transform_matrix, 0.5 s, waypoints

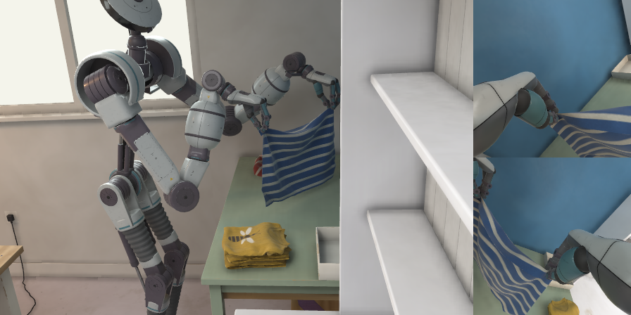R 515 21 1146, 32 -4 -95, 94 -15 32, 0, tips 21 47 154, 31 62 155, 6 62 154. L 749 352 1143, 29 -7 -95, -93 22 -30, 0, tips 20 -45 154, 30 -62 155, 6 -61 154. Base. Camera 907 -1690 1685, -26 90 -35, 96 26 -7
right matrix: 0.160 0.935 0.315 0.515 0.987 -0.154 -0.044 0.021 0.007 0.318 -0.948 1.146; gripper: 0.000; thumb: 0.021 0.047 0.154; index: 0.031 0.062 0.155; middle: 0.006 0.062 0.154
left matrix: -0.232 -0.928 0.291 0.749 -0.973 0.221 -0.071 0.352 0.001 -0.299 -0.954 1.143; gripper: 0.000; thumb: 0.020 -0.045 0.154; index: 0.030 -0.062 0.155; middle: 0.006 -0.061 0.154
base: 0.000 0.000 0.000

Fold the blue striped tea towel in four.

right matrix: 0.197 0.930 0.311 0.508 0.980 -0.190 -0.054 0.012 0.009 0.316 -0.949 1.146; thumb: 0.026 0.083 0.139; index: 0.028 0.040 0.144; middle: 0.007 0.053 0.149
left matrix: -0.257 -0.920 0.296 0.756 -0.967 0.244 -0.079 0.365 0.000 -0.306 -0.952 1.143; thumb: 0.025 -0.079 0.140; index: 0.029 -0.040 0.145; middle: 0.007 -0.052 0.150
